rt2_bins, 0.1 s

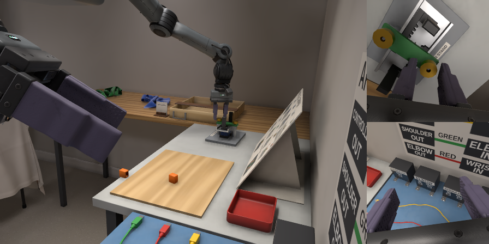R 374 -435 1178, 79 27 -55, 38 -92 9, 94. L 382 604 917, 0 -1 -100, -96 -26 0, 34. Base. Camera 506 -677 1263, -22 94 -28, 97 23 3

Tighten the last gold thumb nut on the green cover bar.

0 128 128 128 128 128 128 0 129 128 128 128 128 145 162 128 128 128
